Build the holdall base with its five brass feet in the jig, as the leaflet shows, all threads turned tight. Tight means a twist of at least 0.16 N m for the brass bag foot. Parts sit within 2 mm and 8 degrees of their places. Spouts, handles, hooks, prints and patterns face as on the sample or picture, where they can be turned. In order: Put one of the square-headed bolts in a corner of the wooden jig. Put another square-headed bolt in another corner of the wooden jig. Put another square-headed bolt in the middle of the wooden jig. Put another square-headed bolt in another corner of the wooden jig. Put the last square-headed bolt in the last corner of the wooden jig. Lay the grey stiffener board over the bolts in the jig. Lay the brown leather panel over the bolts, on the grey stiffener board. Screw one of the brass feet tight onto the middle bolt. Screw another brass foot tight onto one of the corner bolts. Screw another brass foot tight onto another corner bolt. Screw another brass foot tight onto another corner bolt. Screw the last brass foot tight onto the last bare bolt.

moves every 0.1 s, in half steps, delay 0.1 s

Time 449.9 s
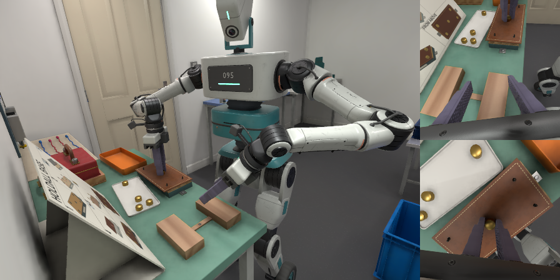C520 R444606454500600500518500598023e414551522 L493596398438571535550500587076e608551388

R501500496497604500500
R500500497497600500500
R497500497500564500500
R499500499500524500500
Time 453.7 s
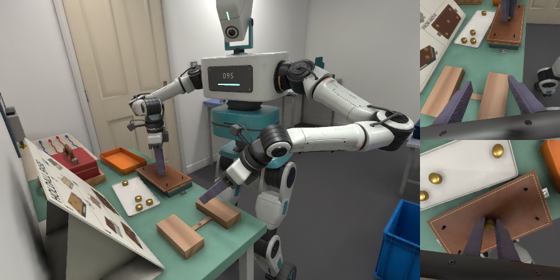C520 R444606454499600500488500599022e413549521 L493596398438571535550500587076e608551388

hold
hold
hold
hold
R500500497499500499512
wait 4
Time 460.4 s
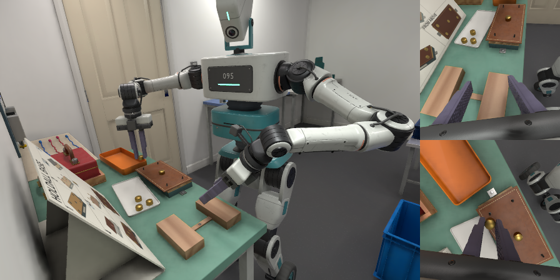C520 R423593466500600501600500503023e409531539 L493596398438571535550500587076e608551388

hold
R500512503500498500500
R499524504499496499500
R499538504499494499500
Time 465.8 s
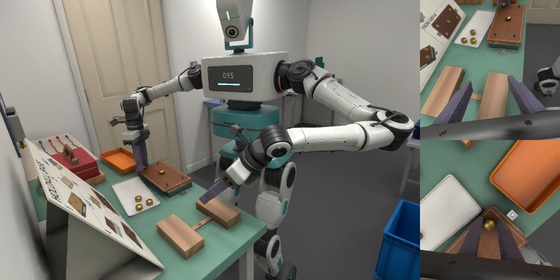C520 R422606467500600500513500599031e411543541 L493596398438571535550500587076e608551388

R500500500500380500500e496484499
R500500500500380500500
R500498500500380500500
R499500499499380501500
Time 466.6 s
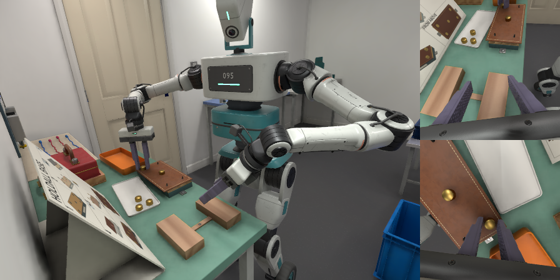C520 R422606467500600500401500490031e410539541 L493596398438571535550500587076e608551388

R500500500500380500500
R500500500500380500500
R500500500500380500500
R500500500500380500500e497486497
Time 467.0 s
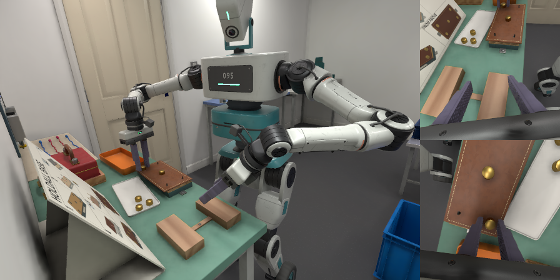C520 R422606467500600500446500416031e410538541 L493596398438571535550500587076e608551388

R500500500500380500500
R499500501499380501500
R500500500499380501500
R500500500501380501500
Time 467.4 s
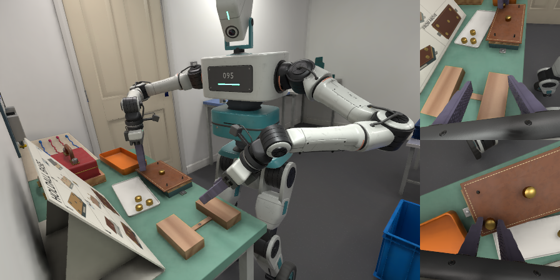C520 R422606467500600499533499406031e410536541 L493596398438571535550500587076e608551388

R501500499501380501500
R500500500500380500500
R500500500500388500485
R500500500500434500500
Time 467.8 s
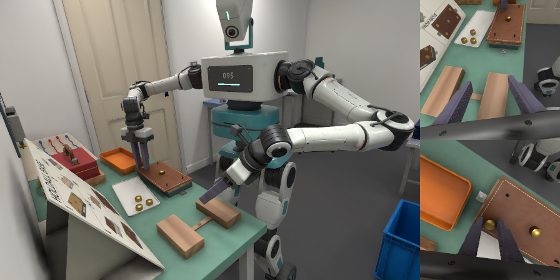C520 R422606467500600500594500467031e410535541 L493596398438571535550500587076e608551388

R500500500500482500500
R500500500500508500500
R500500500500522500500
R500500500500558500500
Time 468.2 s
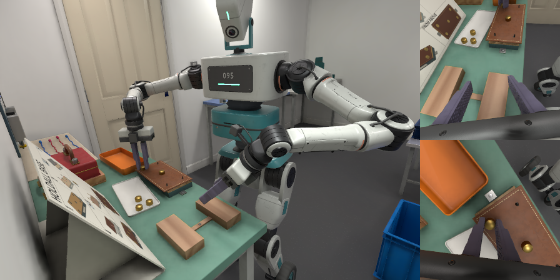C520 R422606467500600500600500493023e410535541 L493596398438571535550500587076e608551388

R500500500500598500500
R500500500500616500490e500500500
R500500500500618500500
R500500500500620500500
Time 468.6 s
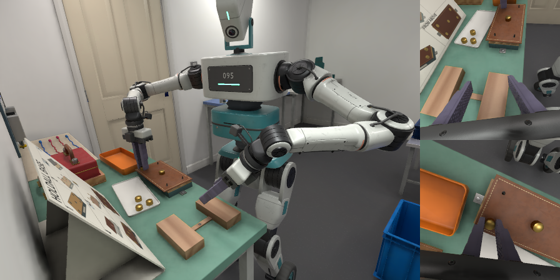C520 R422606467500600500577500436023e410536541 L493596398438571535550500587076e608551388

R500500500500620500500
R500500500500620500500
R500500500499620499500
R500500500499620499500
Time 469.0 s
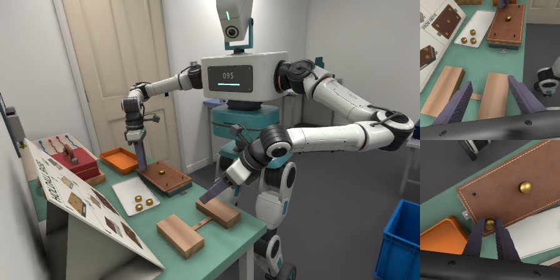C520 R422606467500600500498500400023e410537541 L493596398438571535550500587076e608551388

R500500500500620500500e500500500
R500502500501620499500
R500502500500620500500
R500500500500620500500
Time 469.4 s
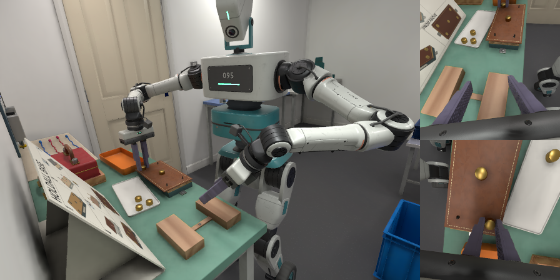C520 R422606467500600500420500440023e410538541 L493596398438571535550500587076e608551388

R500500500500618500500
R500502500499620499500
R500502500499620499500
R500500500500620500500
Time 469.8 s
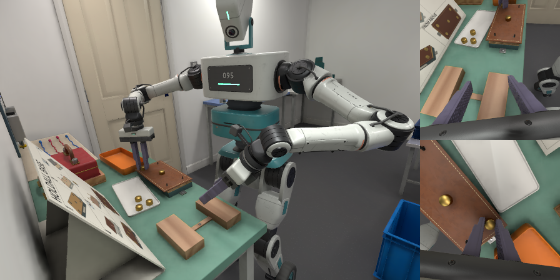C520 R422606467500600500403500525023e411540541 L493596398438571535550500587076e608551388

R500502500501620499500e500502497
R500502500500620500500
R500502500500620500500
R500502500500618500500
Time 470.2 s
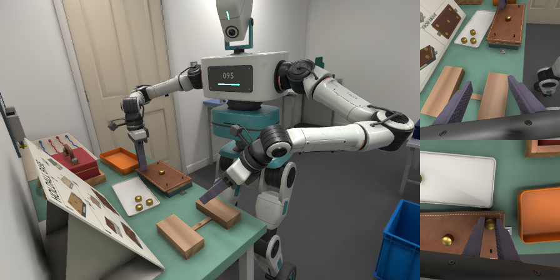C520 R422606467500600500459500591023e411541541 L493596398438571535550500587076e608551388

R500502500500618500500
R500502500500620500500
R500502500499620499500
R500502500499620499500
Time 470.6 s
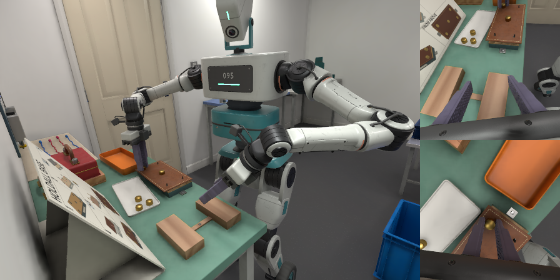C520 R422606467500600500545500589023e411543541 L493596398438571535550500587076e608551388

R500502500501612499500e500502500
R500502500501570499500
R500502500500526500500
hold
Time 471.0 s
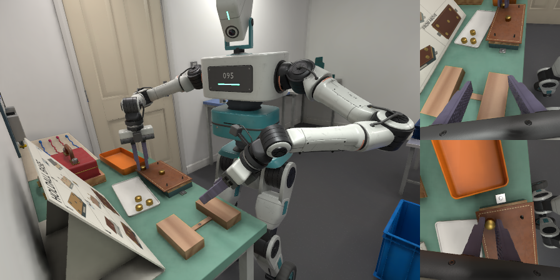C520 R422606467500600500594500535023e412544541 L493596398438571535550500587076e608551388

hold
R500502500500490500510
R500502500500476500508
R500502500500438500500
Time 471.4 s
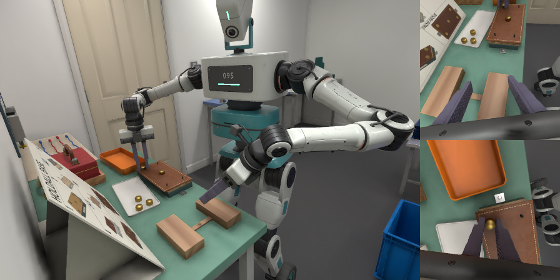C520 R422606467500600500594500535023e412544541 L493596398438571535550500587076e608551388

R500500500500400500500
R499500499500382500500
R500500500500380500500
R500500500499380501500
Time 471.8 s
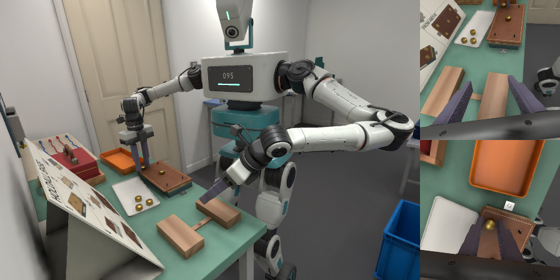C520 R422606467500600500555500584031e411543541 L493596398438571535550500587076e608551388

R500498500499380501500
R500500500500380500500
R500500500500380500500
R500500500500380500500
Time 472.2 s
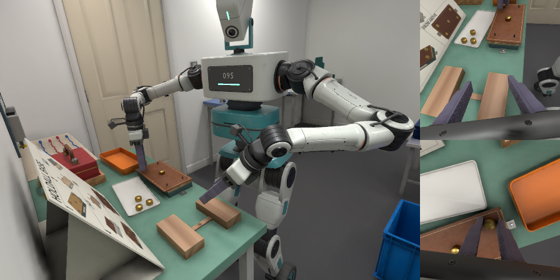C520 R422606467500600500468500595031e411542541 L493596398438571535550500587076e608551388

R500500500500380500500e496484502
R500500500500380500500
R500498500499380501500
R500500500500380500500
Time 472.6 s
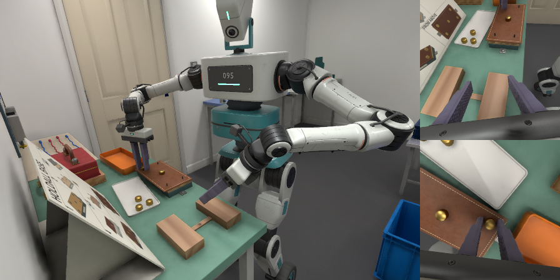C520 R422606467500600500406500534031e410539541 L493596398438571535550500587076e608551388

R499500499500380500500
R500500500500380500500
R500500500500380500500
R500500500500380500500
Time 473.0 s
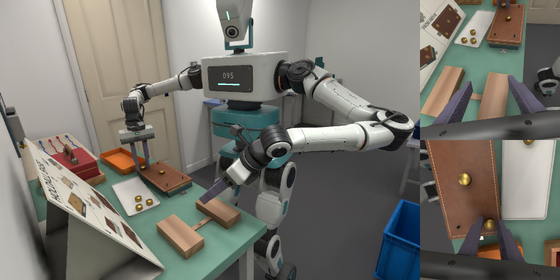C520 R422606467500600500415500448031e410538541 L493596398438571535550500587076e608551388

R500500500500380500500
R500500500500380500500
R500500500500380500500
R500500500500380500500
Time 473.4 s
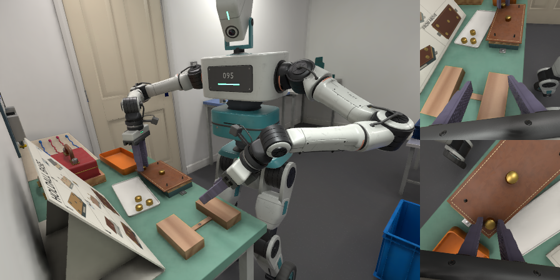C520 R422606467500600500488500401031e410538541 L493596398438571535550500587076e608551388

R500500500500380500500e497488500
R500500500499380501500
R500498500499380501500
R500500500501380501500
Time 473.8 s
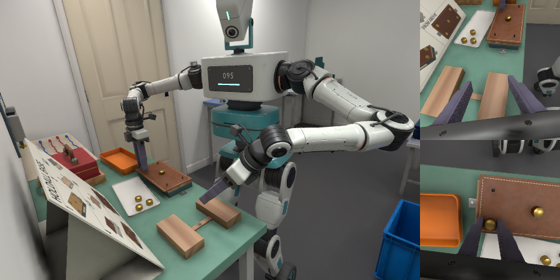C520 R422606467500600499571499429031e410536541 L493596398438571535550500587076e608551388

R500500500501390501485
R500500500500434500500
R500500500500482500500
R500500500500508500500
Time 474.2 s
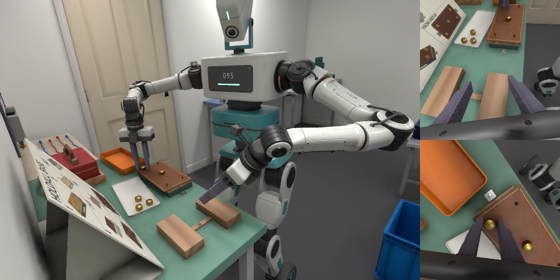C520 R422606467500600500600500495023e410535541 L493596398438571535550500587076e608551388

R500500500500522500500
R500500500500558500500
R500500500500596500490
R500500500500616500500
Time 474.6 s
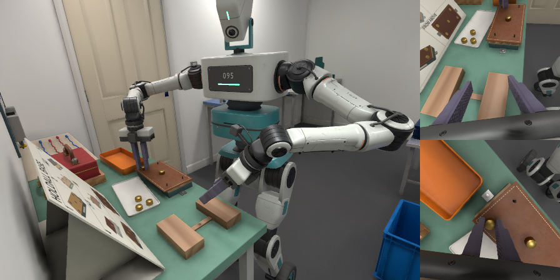C520 R422606467500600500596500473023e410536541 L493596398438571535550500587076e608551388

R500500500500620500500e500500500
R500500500499620499500
R500500500499618499500
R500500500500618500500
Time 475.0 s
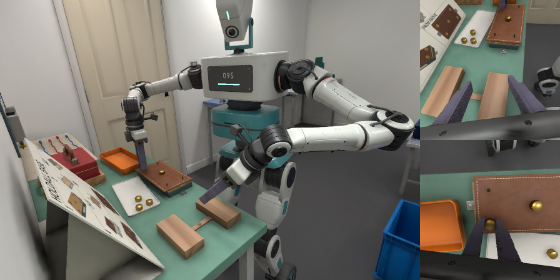C520 R422606467500600500541500409023e410536541 L493596398438571535550500587076e608551388

R500500500501620499500
R500500500500620500500
R500500500500620500500
R500500500499620499500e500498503
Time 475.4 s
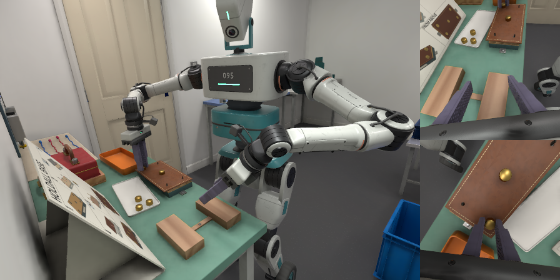C520 R422606467500600500455500411023e410538541 L493596398438571535550500587076e608551388

R500500500499620499500
R500500500500620500500
R500500500500620500500
R500500500500618500500
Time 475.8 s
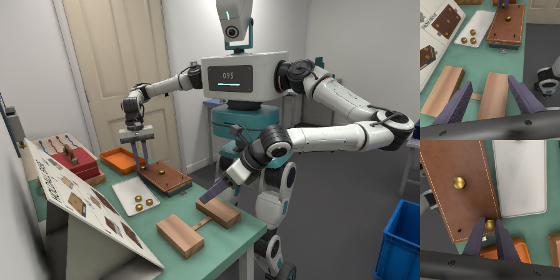C520 R422606467500600500402500480023e410539541 L493596398438571535550500587076e608551388

R500500500500618500500
R500500500500620500500
R500500500500620500500
R500500500500620500500
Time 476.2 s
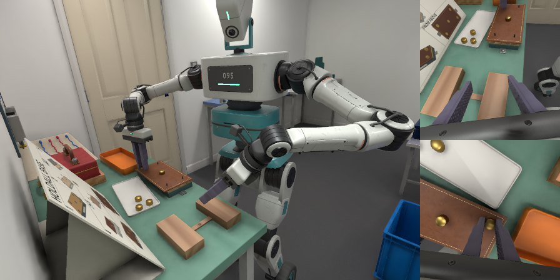C520 R422606467500600500423500564023e411541541 L493596398438571535550500587076e608551388

R500500500500620500500
R500500500500620500500e500502500
R500500500500620500500
R500500500499618499500
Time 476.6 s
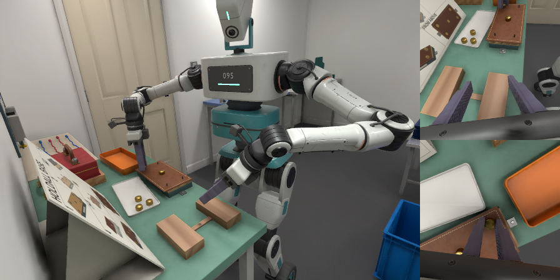C520 R422606467500600500502500600023e411542541 L493596398438571535550500587076e608551388

R500502500499618499500
R500502500501620499500
R500502500501612499500
R500502500500570500500
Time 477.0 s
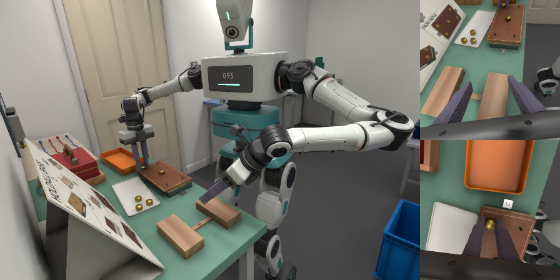C520 R422606467500600500579500561023e412544541 L493596398438571535550500587076e608551388

R500502500500526500500
hold
hold
R500502500500492500510
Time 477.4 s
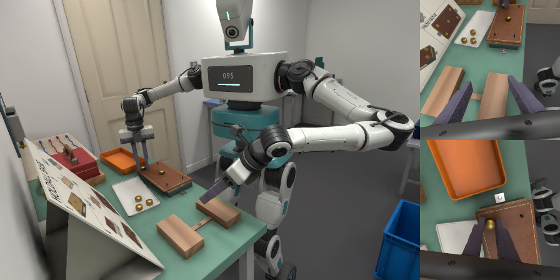C520 R422606467500600500594500533023e412545541 L493596398438571535550500587076e608551388

R500502500500476500508
R500500500500438500500
R500500500500402500500
R500500500499384501500e496484502
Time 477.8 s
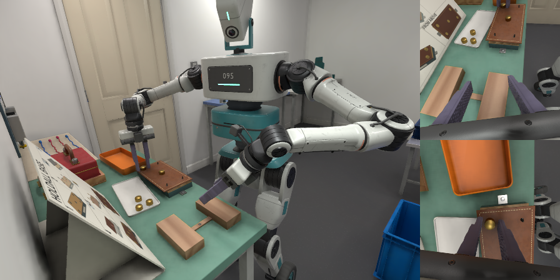C520 R422606467500600500584500554031e412545541 L493596398438571535550500587076e608551388

R500500500499380501500
R500498500500380500500
R500498500500380500500
R500500500500380500500
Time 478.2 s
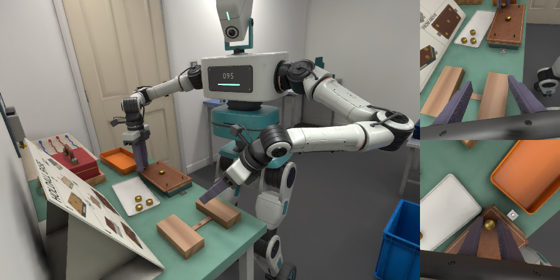C520 R422606467500600500512500599031e411542541 L493596398438571535550500587076e608551388

R500500500500380500500
R500500500500380500500
R500500500499380501500
R500500500499380501500
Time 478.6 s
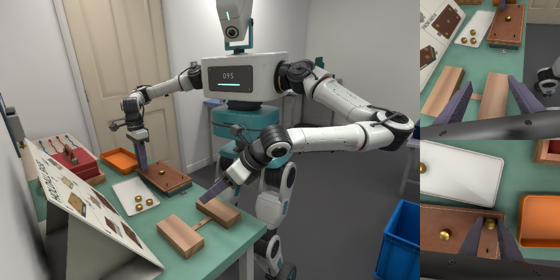C520 R422606467500600500430500571031e411541541 L493596398438571535550500587076e608551388

R500500500500380500500e497486500
R500500500500380500500
R497500500500380500500
R500500500500380500500
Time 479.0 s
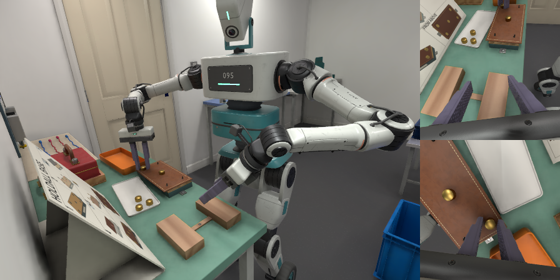C520 R422606467500600500401500489031e410539541 L493596398438571535550500587076e608551388

R500500500500380500500
R500500500500380500500
R500498500500380500500
R500498500500380500500
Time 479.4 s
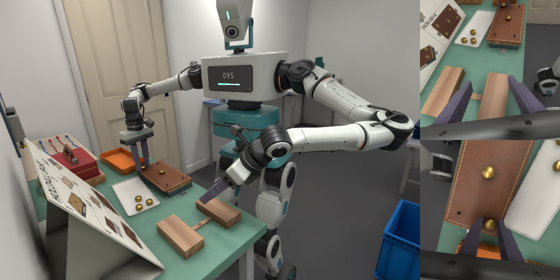C520 R422606467500600500447500415031e410538541 L493596398438571535550500587076e608551388

R500500500500380500500
R500500500500380500500
R500500500499380501500e499490499
R500500500499380501500
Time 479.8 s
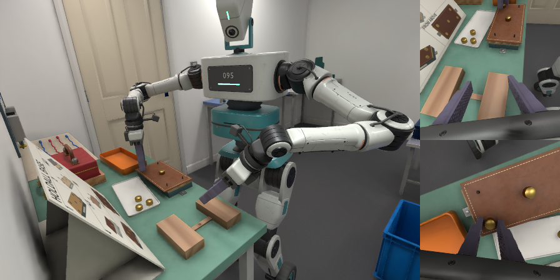C520 R422606467501600500533500406031e410537541 L493596398438571535550500587076e608551388

R500500500500380500500
R500500500501380501500
R500500500501390501485
R500500500500434500500
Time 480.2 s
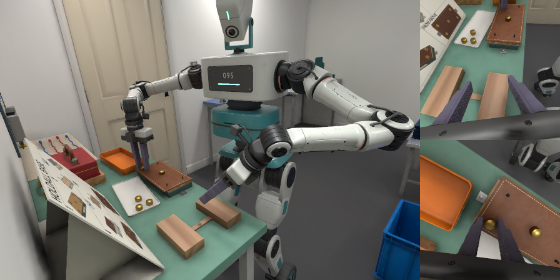C520 R422606467500600500595500467031e410535541 L493596398438571535550500587076e608551388

R500500500500482500500
R500500500500508500500
R500500500500520500500
R500500500500554500500
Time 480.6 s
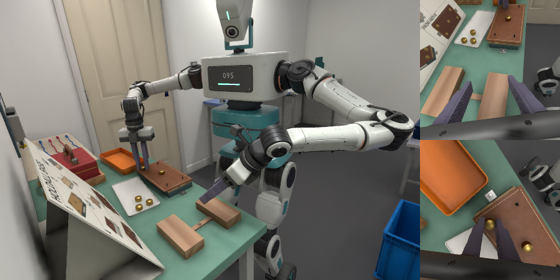C520 R422606467500600500600500493023e410535541 L493596398438571535550500587076e608551388

R500500500500590500500
R500500500500606500500e500500500
R500500500500610500490
R500500500500610500500
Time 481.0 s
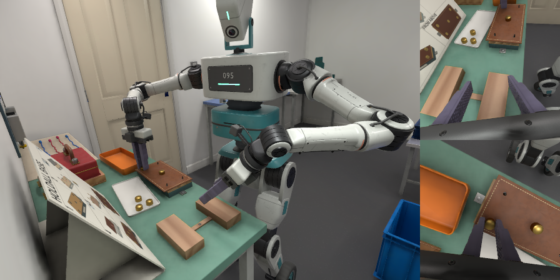C520 R422606467500600500580500440023e410536541 L493596398438571535550500587076e608551388

R500500500500610500500
R500500500500610500500
R500500500500610500500
R500500500500612500500
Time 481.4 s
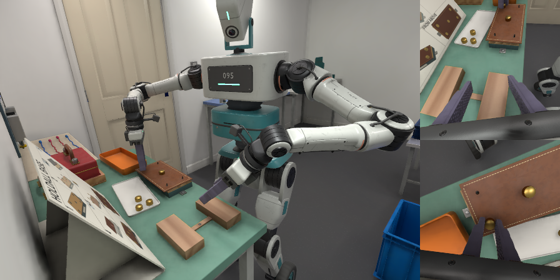C520 R422606467500600500510500401022e410537541 L493596398438571535550500587076e608551388

R499500501500612500500e500500503
R499500501499610499500
R499500501499612499500
R500500500500612500500
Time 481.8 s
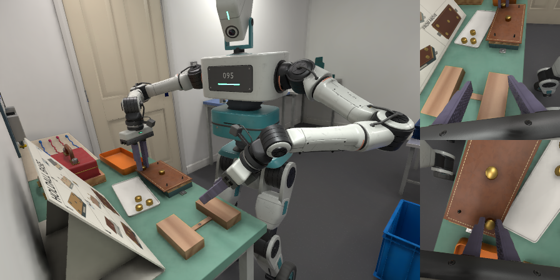C520 R422606467500600499434500425022e410538541 L493596398438571535550500587076e608551388

R500500500501612499500
R500500500500612500500
R500502500500612500500
R500502500500612500500e500502500
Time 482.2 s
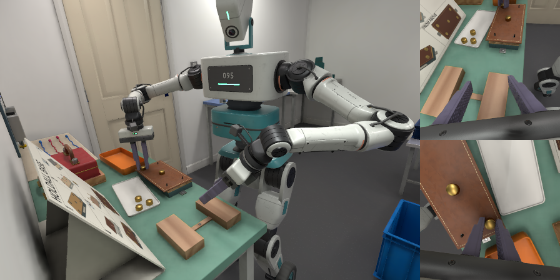C520 R422606467500600500400500498024e411540541 L493596398438571535550500587076e608551388

R500502500500612500500
R500500500500612500500
R500500500501612499500
R500500500500610500500
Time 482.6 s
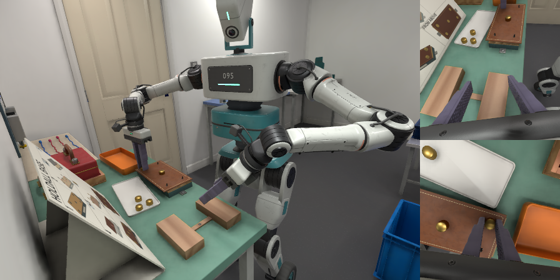C520 R422606467500600500431500572023e411541541 L493596398438571535550500587076e608551388

R500500500500604500500
R500500500500566500500
R500500500500526500500
hold
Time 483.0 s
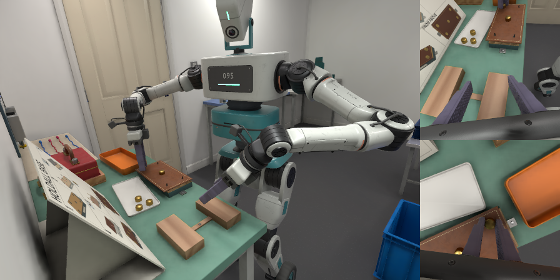C520 R422606467500600500491500600023e411542541 L493596398438571535550500587076e608551388

hold
R500500500500548500500
R500500500499596499500e501500501
R500502500499614499500
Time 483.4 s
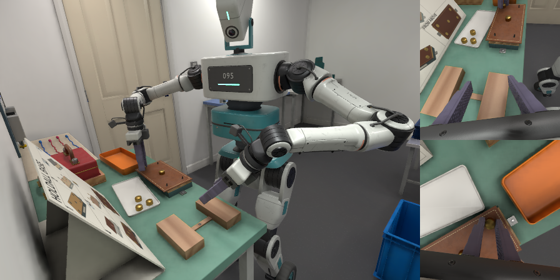C520 R422606467500600500507500600023e411543541 L493596398438571535550500587076e608551388

R500502500501616499500
R500502500501616499500
R500500500500608500500
R499500501500568500500
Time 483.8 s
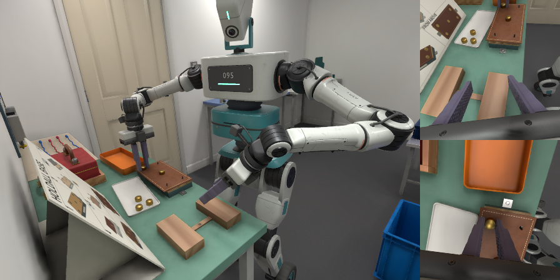C520 R422606467500600500580500560023e412544541 L493596398438571535549500587076e608551388

R500500500500526500500
hold
R500500500
R500500500500500500510
